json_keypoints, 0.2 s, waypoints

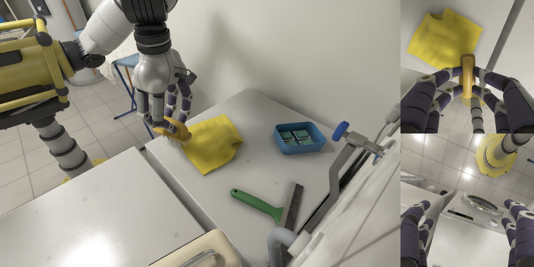R 568 -162 964, 0 0 -100, -48 88 0, 202, tips 30 -117 235, 29 116 235, -29 116 235, -29 -116 235. L 704 467 977, -1 2 -100, 41 -91 -2, 19, tips 29 23 233, 29 -21 234, -29 -21 233, -29 23 234. Camera 1188 292 1396, -62 37 -69, 54 84 -4
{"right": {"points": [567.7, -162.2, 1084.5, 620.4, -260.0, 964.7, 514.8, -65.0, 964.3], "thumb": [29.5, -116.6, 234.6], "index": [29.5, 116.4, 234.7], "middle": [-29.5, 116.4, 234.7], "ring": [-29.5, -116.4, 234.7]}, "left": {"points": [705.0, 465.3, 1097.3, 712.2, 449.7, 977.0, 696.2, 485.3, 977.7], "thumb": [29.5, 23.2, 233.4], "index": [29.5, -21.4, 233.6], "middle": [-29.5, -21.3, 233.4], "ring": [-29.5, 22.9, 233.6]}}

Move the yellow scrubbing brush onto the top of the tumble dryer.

{"right": {"points": [567.6, -162.7, 1084.0, 620.3, -260.2, 964.0, 514.8, -65.2, 964.0]}, "left": {"points": [714.6, 416.9, 1096.3, 718.1, 405.6, 976.2, 709.9, 428.2, 976.3], "thumb": [29.5, 2.6, 224.4], "index": [29.5, 9.5, 219.6], "middle": [-29.5, 9.5, 219.6], "ring": [-29.5, -9.8, 218.7]}}
